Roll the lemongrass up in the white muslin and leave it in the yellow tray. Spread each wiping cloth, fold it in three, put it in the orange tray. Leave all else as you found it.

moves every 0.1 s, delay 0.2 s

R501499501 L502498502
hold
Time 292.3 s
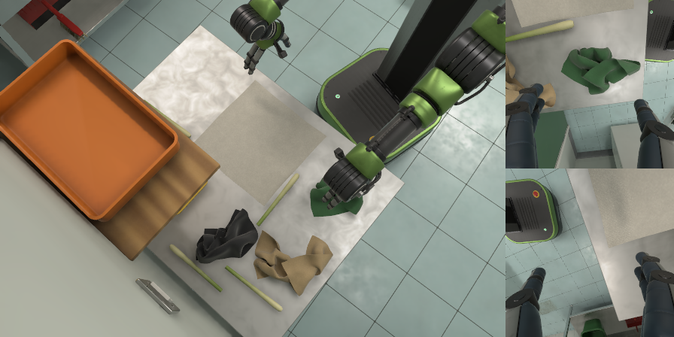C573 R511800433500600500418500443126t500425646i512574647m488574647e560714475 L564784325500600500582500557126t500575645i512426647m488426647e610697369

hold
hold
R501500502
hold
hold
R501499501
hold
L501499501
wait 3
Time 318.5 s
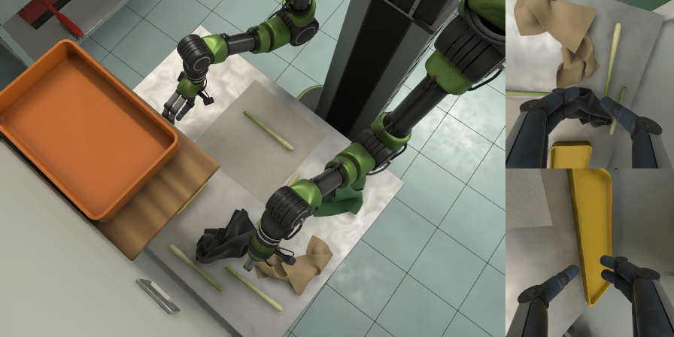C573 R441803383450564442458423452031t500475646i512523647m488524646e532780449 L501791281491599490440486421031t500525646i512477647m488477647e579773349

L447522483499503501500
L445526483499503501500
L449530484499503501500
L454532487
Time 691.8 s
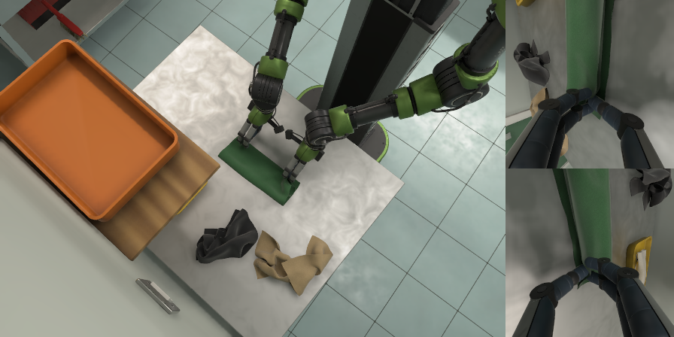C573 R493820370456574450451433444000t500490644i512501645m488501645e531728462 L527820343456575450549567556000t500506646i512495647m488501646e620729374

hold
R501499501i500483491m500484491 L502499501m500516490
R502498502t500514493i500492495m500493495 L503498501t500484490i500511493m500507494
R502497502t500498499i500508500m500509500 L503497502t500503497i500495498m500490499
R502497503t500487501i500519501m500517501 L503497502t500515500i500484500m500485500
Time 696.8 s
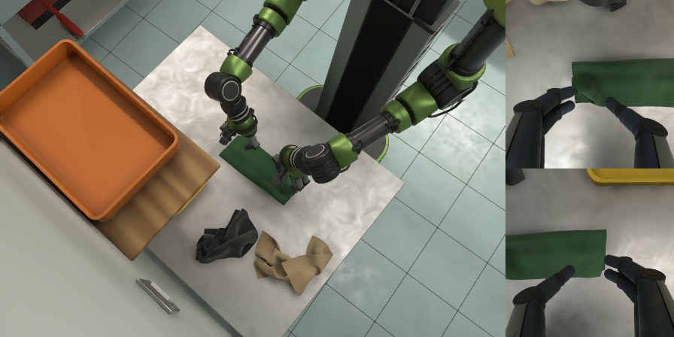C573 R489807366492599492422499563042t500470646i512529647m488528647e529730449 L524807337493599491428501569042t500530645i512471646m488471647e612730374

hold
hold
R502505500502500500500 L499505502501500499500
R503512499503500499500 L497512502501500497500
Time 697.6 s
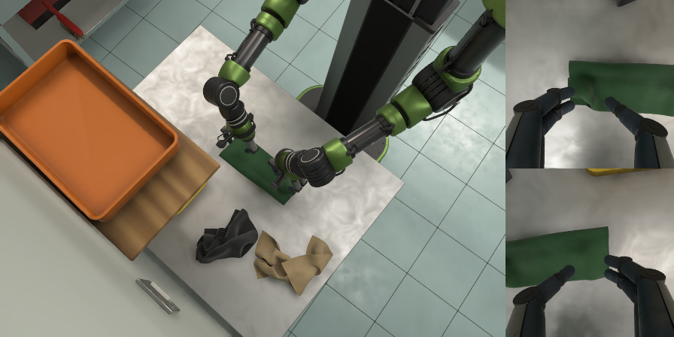C573 R490813365496600498425498566042t500470646i512529647m488528647e526730445 L522813338499600495425503566042t500530645i512471646m488471647e606730370

R501515501 L500515501
R502513502 L502513502
R501510501 L502510502
R501507500 L501507501
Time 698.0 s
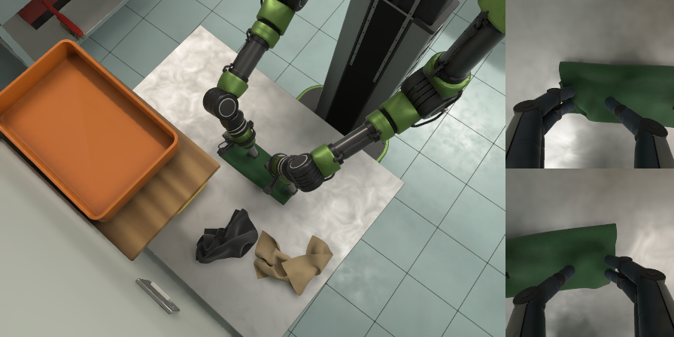C573 R490820365498600502425497566042t500470646i512529647m488528647e523730441 L521820338504600496425505566042t500530645i512471646m488471647e602729368

R500504500 L500504500
hold
hold
Rm500501500
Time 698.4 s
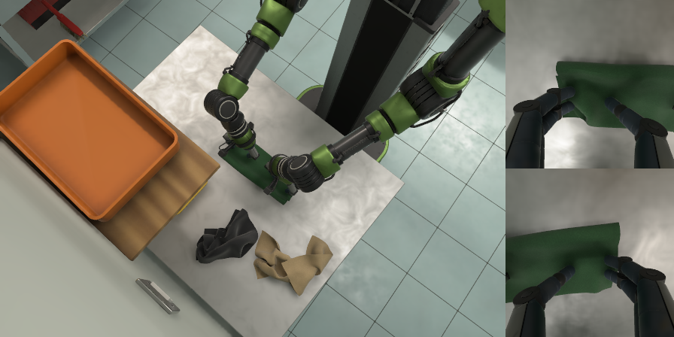C573 R490822365498600502425498566042t500470646i512529647m488528647e523729440 L521822338503600496425505566042t500530645i512471646m488471646e601729367

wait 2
R502501499t500505500i500495500m500495500 L499500502t500496500i500505500m500505500
R503501498 L498500503
R504500498t500505500i500495500m500494500 L497500504t500496500
R505500498t500505500i500495500m500494500 L497500504t500496500i500505500m500505500
R505501498t500505500i500495500m500494500 L497500504t500496500m500505500
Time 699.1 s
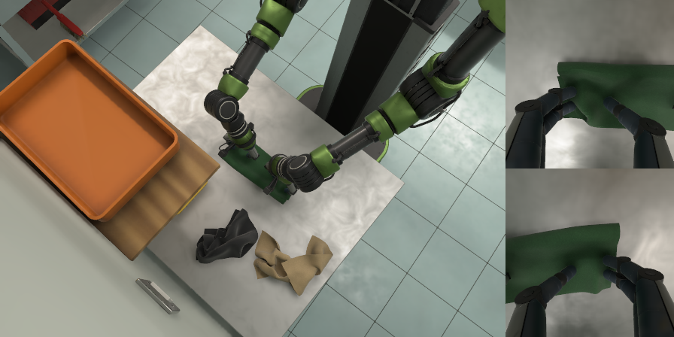C573 R491822364498600501425498566035t500474646i512525647m488525647e523729440 L520822339503600496425505566036t500527645i512474646m488475646e600729367

R505501498t500505500i500495500m500494500 L497500503t500496500i500505500
R505501498t500505500i500495500m500494500 L497500503t500496500i500505500m500505500
R505501498t500505500i500495500m500494500 L496500504t500496500i500505500m500505500
R505501498t500505500i500495500m500494500 L496500504t500496500i500505500m500505500
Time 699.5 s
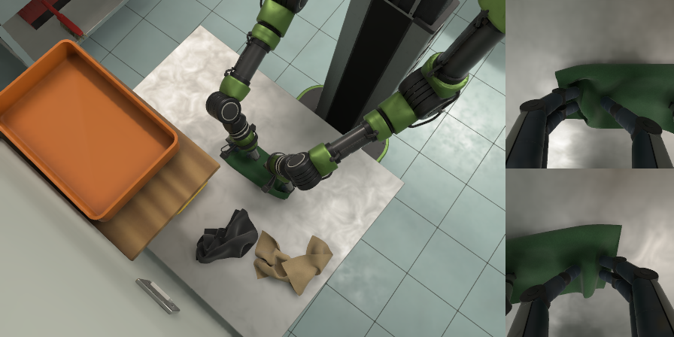C573 R492822363498600501425498566023t500479645i512520647m488519647e523729440 L519822340504600496425505566027t500523645i512478647m488479646e600729367

R505501498t500505500i500495500m500494500 L496500504t500496500i500505500m500505500
R505501498t500505500i500495500m500494500 L497500504t500496500i500505500m500505500
R504501498t500505500i500495500m500494500 L497500503t500496500i500505500m500505500
R503501499t500505500i500494500m500494500 Lt500496501i500505500m500505500
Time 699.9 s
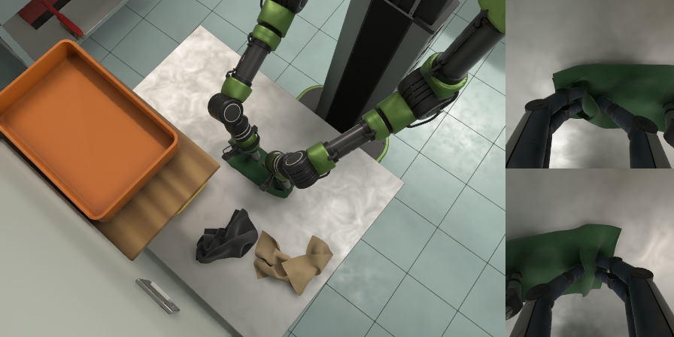C573 R493822362498600501425497566013t500484646i512516647m488513647e523729439 L518822341503600496425505566017t500518645i512483647m488484647e599729367

Rt500506500i500494500m500493500 L499500501t500496501i500506500m500506500
Rt500506499i500494499m500493499 L500500501t500495500i500506500m500506500
Rt500502499i500493499m500497499 Lt500494499i500506499m500506499
Lt500493499i500506499m500507499
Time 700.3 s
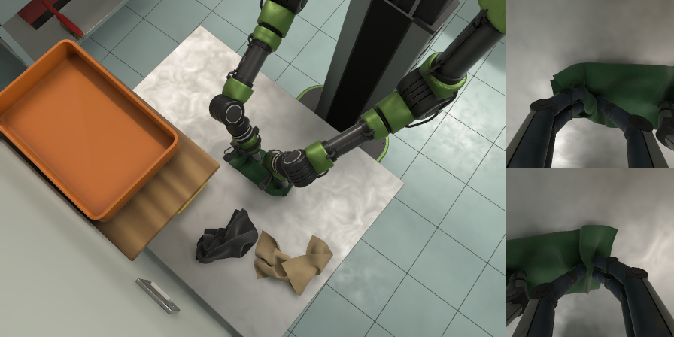C573 R494822361498600501425497566006t500488647i512511647m488509648e523729439 L517822342503600496425505566009t500515646i512489647m488489647e599729367

Ri500493500 Li500506499m500507499
Ri500493499 Lt500494500
Rt500507498i500495498m500494498 Lt500499499i500506500m500502499
Rt500517492i500488494m500487494
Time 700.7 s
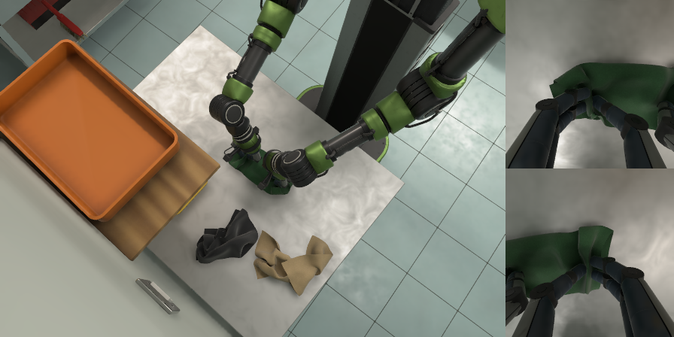C573 R494822361498600501425497566005t500487646i512508648m488508647e523729439 L517822342503600496425505566001t500511646i512493647m488492648e599729367

Rt500526486i500482490m500480490 Lt500495498i500503498m500504498
Rt500527485i500480489m500479489 Lt500485494i500508495m500511495
Lt500477489i500515492m500518492
Lt500473484i500520489m500522489
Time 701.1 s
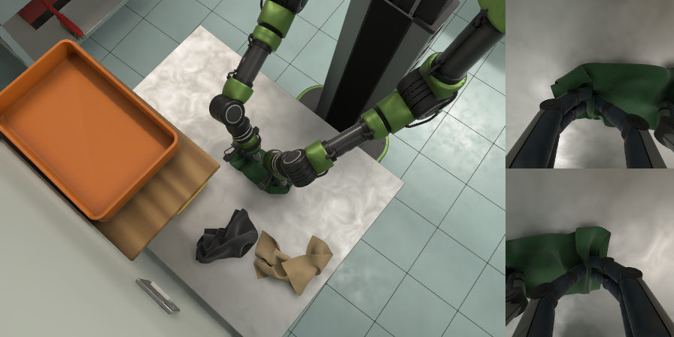C573 R494822361498600501425497566002t500488646i512507647m488507647e523729439 L517822342503600496425505566001t500511646i512494647m488492647e599729367

Lt500474485
hold
hold
R501498501 L501498501
R501496501 L501495501
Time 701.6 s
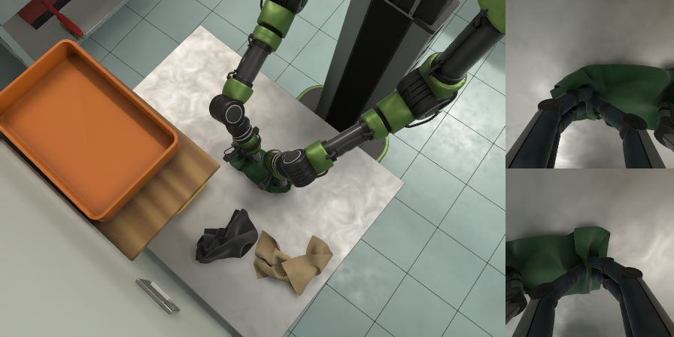C573 R494822361498600501425497566002t500488646i512506647m488507647e523729439 L517822342503600496425505566000t500508645i512495646m488493647e599729367

R501492501 L501492501
R501488501 L501488500
R501485501499500501500 L501485501500500501500
R501482501497500502500 L500482501499500503500
